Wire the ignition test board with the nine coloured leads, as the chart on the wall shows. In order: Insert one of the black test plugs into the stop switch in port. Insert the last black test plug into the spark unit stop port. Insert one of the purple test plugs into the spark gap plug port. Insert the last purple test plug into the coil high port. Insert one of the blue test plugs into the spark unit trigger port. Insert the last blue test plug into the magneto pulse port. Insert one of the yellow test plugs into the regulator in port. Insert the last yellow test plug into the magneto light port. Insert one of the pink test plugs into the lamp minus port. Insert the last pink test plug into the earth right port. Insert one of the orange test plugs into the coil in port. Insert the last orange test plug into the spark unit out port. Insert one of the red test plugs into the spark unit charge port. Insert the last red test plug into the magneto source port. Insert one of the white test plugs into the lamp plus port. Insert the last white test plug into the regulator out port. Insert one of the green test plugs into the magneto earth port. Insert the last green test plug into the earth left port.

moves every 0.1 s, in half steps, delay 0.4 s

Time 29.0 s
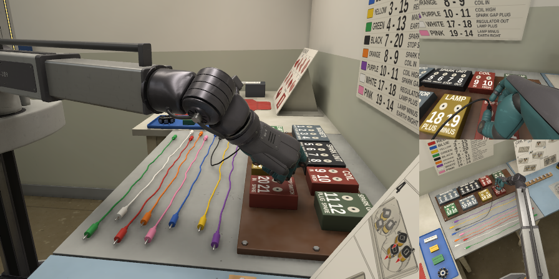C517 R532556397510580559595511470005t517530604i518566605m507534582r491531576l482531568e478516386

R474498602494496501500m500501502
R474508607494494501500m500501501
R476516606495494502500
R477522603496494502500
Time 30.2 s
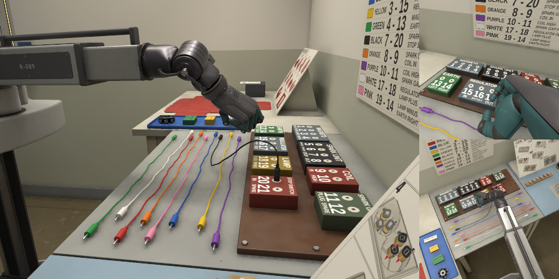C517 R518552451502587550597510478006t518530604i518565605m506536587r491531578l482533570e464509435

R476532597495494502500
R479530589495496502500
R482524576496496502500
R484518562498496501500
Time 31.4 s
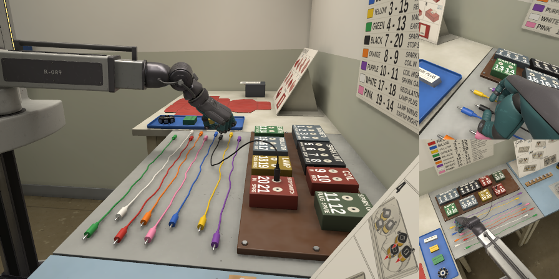C517 R505568499497591541598510485006t518530604i518565605m506536587r491531578l482533570e453520477

R503498497
hold
R501500497
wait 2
R503522497t500501499i500498499
R506542495t500504498i501496498m500499498r500499498l501499499
R506546495500502500500t500501500i500499500m499500500r500500499l501500501
R503538497t500503499i500497499m500500498r500500498l501500500
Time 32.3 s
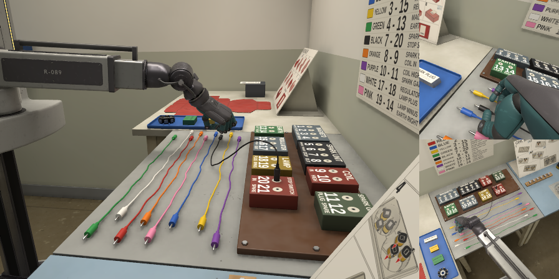C517 R505568499497591542598510485006t518530604i518565605m506536587r491531578l482533570e454520476

R501520497t500499501i500501501m500501501r500500501l500500501
R499510498t500500501i500500502l500500501
Rt500503501i500498502
hold
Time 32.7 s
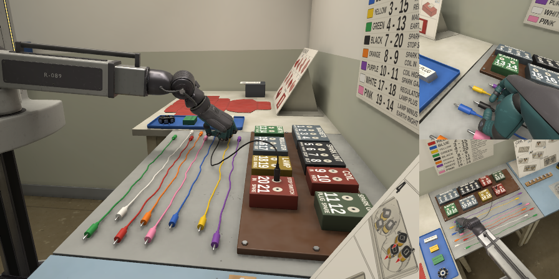C517 R506575499497591542598510485002t518532603i518563604m506536586r491531577l482532569e455525476

Rt499504500i500497501r500500499
Rt500502500i500500501
Rt499505498i500497499m500499497r500499497l501500498
Rt500508496i501494497m500498496r500499496l501499496
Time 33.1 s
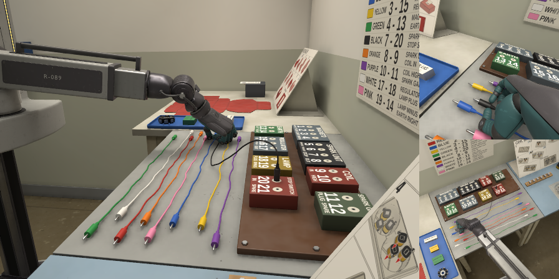C517 R506577498498591541598510484000t518533604i519559602m506536586r491531579l482532570e455527476

Rt500508496i501493497m500498496r500499496l502499496
R502506499m500498496r500499496l502499496
R502498499m500498496r500499496l502500496
R502490499t500508497m500499496r500499496l501499496
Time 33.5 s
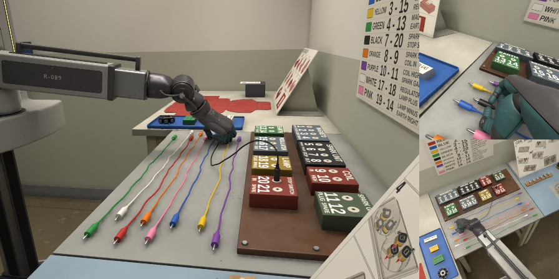C517 R506577498498591541598510484000t519536603i519558602m506536586r491531578l482532570e455527476

R502482499500500500500t500508496m500499496r500499496l501499496
R499476498t500506497i501495498m500499496r500499496l500500497
R499474498t500503498i501496499m500499496r500499496
R501474497m500499496r500500496
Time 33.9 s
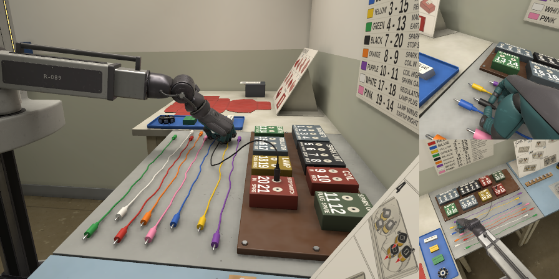C517 R506576498497591541598510484000t519537603i519557603m506534581r492530573l484531564e455527476

R502484499m500500497
hold
R501500497
hold
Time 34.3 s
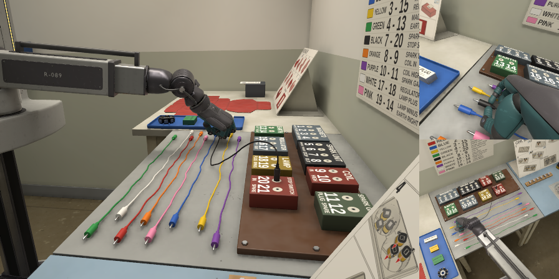C517 R506572498497591541598510484000t518537604i519558604m507533576r492528569l484530559e454523476

B501500500
B509500500
B522500500
B530499500
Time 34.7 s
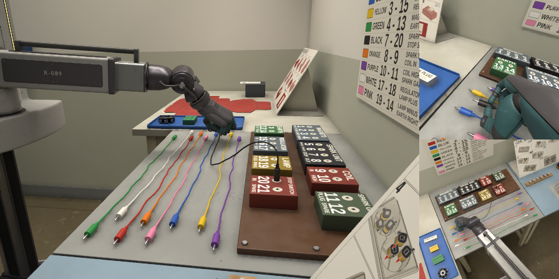C517 R506570499497591541598510484000t518537604i519558604m507533573r492529568l483531559e454521476

B528499500
B516500500
hold
hold
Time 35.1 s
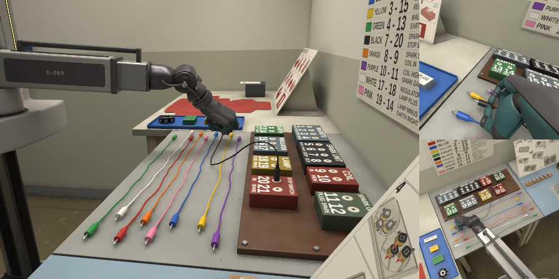C517 R510569498498591541598510484000t518537604i519558604m507533573r492529568l483531559e459522475

hold
hold
hold
hold
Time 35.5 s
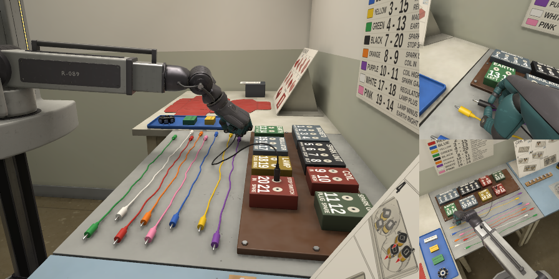C517 R518570496497591541598510484000t518537604i519558604m507533573r492529568l483531559e466521474

hold
R508488488494500501500
R518478476486500502500
R528474465476502505500
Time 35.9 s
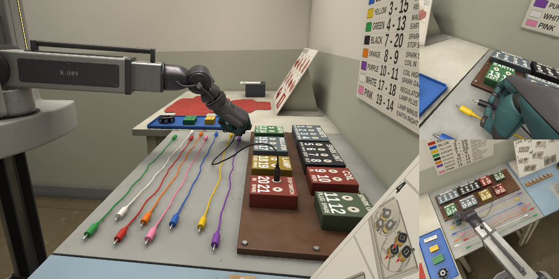C517 R518570496497591541598510484000t518537604i519558604m507533573r492529568l483531559e466521474

R535474456469502505500
R539474451468502506500t500505497i500494496m500500499r500500497
R542474448466502507500t501506497i501494496l500500499
R542476448463502506500t501507496i502493495m500500498r500500497
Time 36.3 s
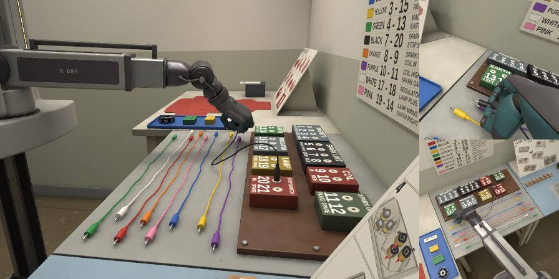C517 R520567492497594534598510483000t518537604i519558604m507533573r492529568l483531559e468519474

R542480448463502506500t501508496i502492496r500500497
R542484448463502506500t501509495i501492495r500500497
R540488449461502507500m500500499
R540490449461502507500l501501500
